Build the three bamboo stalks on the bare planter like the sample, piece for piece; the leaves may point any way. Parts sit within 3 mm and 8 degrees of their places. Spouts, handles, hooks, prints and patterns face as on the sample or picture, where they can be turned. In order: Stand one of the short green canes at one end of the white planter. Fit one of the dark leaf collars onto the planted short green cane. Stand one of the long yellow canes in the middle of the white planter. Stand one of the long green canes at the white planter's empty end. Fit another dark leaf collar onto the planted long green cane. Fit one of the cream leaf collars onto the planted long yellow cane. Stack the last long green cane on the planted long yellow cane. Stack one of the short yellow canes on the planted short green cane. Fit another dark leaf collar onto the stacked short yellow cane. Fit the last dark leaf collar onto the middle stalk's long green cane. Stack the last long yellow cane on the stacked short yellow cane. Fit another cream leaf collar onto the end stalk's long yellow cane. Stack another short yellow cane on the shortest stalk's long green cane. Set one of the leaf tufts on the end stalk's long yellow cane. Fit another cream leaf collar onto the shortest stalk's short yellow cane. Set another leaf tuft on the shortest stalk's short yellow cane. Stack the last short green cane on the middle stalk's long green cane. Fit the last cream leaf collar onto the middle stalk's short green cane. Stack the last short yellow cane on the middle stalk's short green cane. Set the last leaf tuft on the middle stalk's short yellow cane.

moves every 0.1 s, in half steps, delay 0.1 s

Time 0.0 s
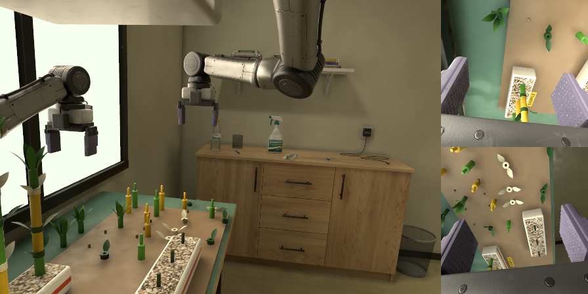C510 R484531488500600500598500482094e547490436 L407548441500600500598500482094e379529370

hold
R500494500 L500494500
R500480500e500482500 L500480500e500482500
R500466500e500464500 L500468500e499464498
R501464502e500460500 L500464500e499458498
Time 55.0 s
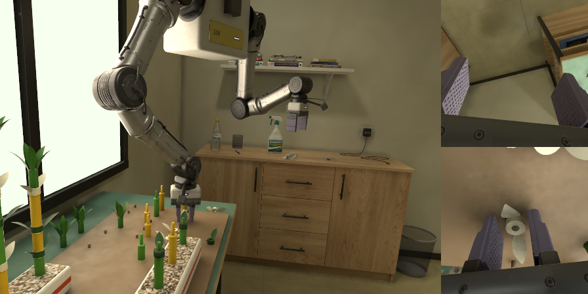C510 R476611485500600500402500482031e439506441 L582540560500600500440500420094e530522618

R500504500e508500498
hold
hold
hold
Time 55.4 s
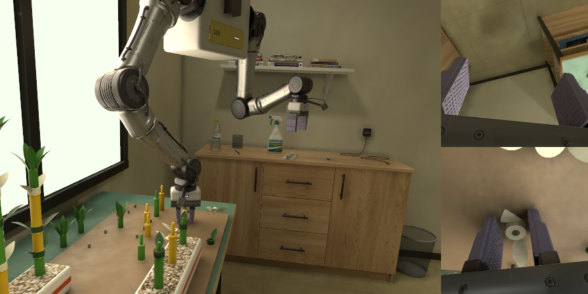C510 R476612484500600500402500482027e440506441 L582540560500600500440500420094e530522618

hold
hold
R499476498
R500450496
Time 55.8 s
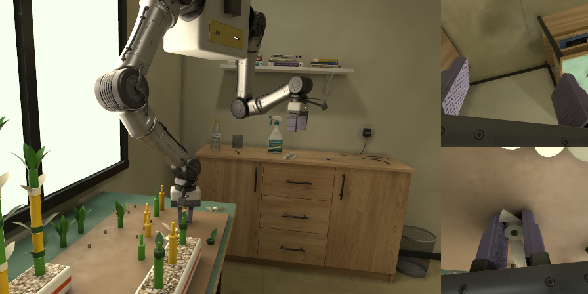C510 R476610485500600500402500482020e439505440 L582540560500600500440500420094e530522618

R499426482
R502410470e477446449
R501410447e477434442
R503420426e477428442
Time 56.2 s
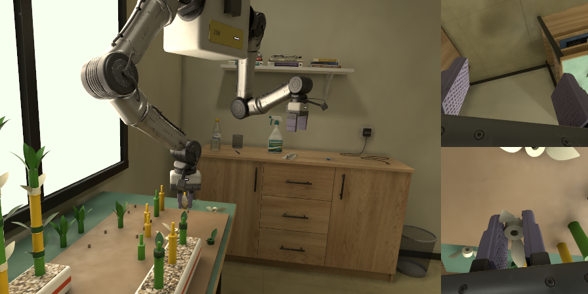C510 R476592478500600500402500482020e434495431 L582540560500600500440500420094e530521618

R503436410
R503448401500498500500
R503460396
R503466393
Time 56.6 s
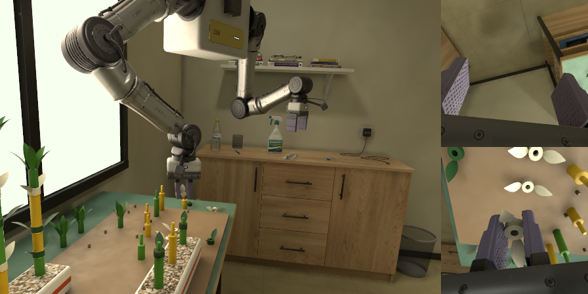C510 R477580458500600500402500481020e429479421 L582540560500600500440500420094e530522618

R505470392
R503470393
R503470393
R503470392
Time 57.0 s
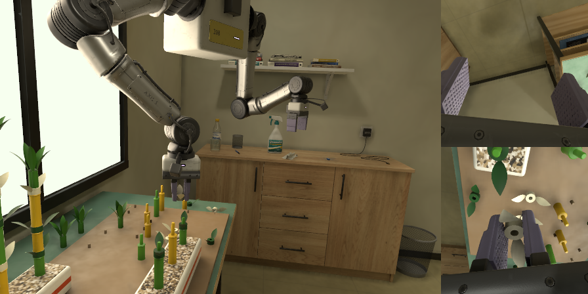C510 R478574435500600500402500481020e426467415 L582540560500600500440500420094e530522618

R503472393500498500500e498456483
R503474396
R503478401
R503486410
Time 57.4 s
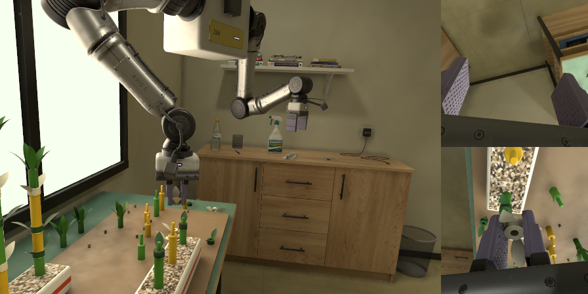C510 R478569415500600500402500480020e426461413 L582540560500600500440500420094e530522618

R503504435
R501518463
R500518487
hold
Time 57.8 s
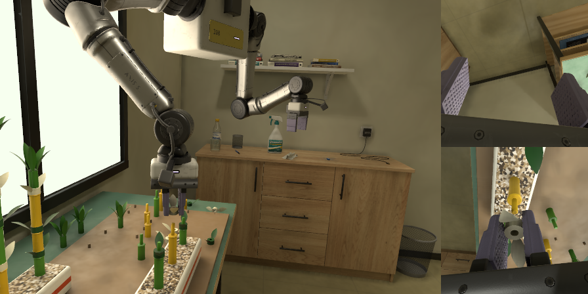C510 R479570403500600500402500480020e428461412 L582540560500600500440500420094e530522618

hold
hold
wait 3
R500512500
R500524500
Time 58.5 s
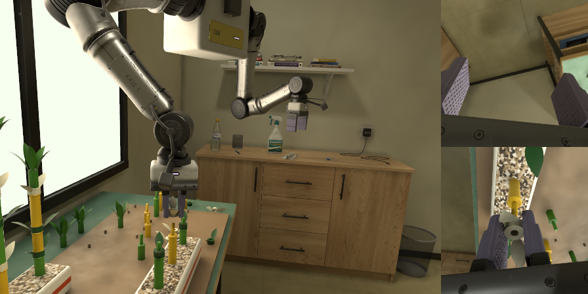C510 R479571403500600500402500480020e428461412 L582540560500600500440500420094e530522618

R500526500
R500520500
R500518500
R500520500
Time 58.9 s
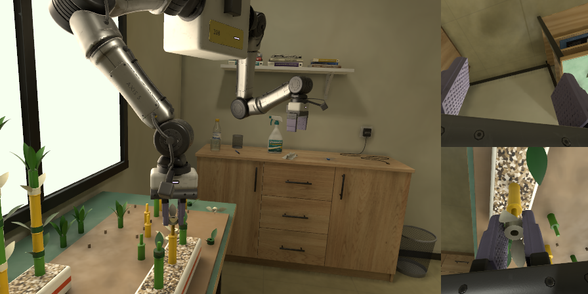C510 R479576403500600500402500480020e430465413 L582540560500600500440500420094e530522618

R500522500
R500522500
R500522500
R499518503
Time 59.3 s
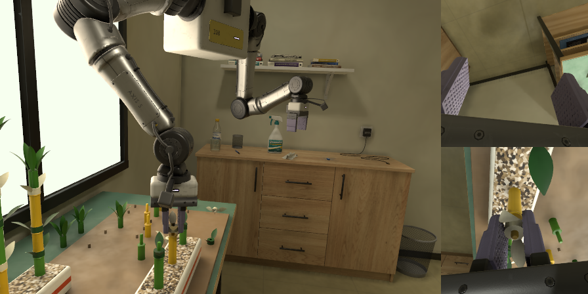C510 R479580403500600500402500480020e432468413 L582540560500600500440500420094e530522618

R499510503
R498506501
hold
hold
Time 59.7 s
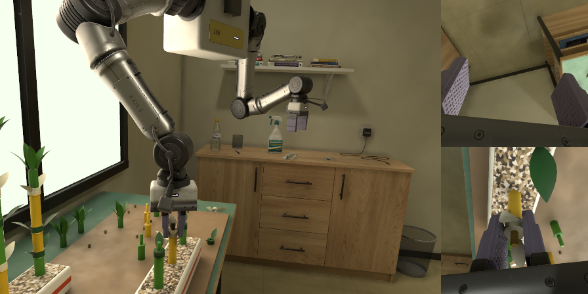C510 R479582403500600500402500480020e433469413 L582540560500600500440500420094e530522618

R500502500
R501500497500500500511
R501498497
hold
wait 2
